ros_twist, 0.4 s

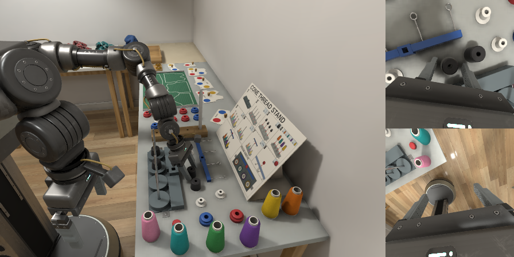R 475 -280 267, 0 0 -100, 0 -100 0, 110. L 663 90 21, 40 -12 -91, -30 -95 0, 58. Base. Camera 694 -550 675, -3 82 -57, 100 4 1

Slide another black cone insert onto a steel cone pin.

right_twist: {linear: {x: 0.000, y: 0.000, z: 0.000}, angular: {x: 0.00, y: 0.00, z: 0.00}}
right_gripper: {position: 0.110}
left_twist: {linear: {x: 0.000, y: 0.000, z: 0.002}, angular: {x: 0.00, y: 0.00, z: 0.00}}
left_gripper: {position: 0.000}
cmd_vel: {linear: {x: 0.000, y: 0.000}, angular: {z: 0.000}}
